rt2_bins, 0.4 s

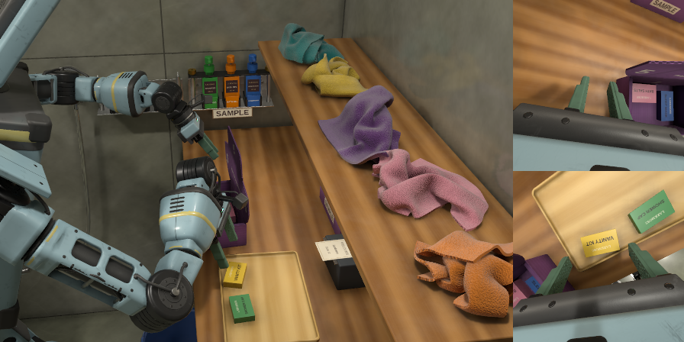R 499 -161 85, 26 -18 -95, -59 -81 0, 92. L 628 234 116, 51 -32 -80, -36 -92 14, 30. Base. Camera 76 -1160 937, 38 77 -51, 90 -44 1

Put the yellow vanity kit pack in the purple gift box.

0 133 123 96 127 128 133 51 128 128 128 128 128 128 185 128 128 128
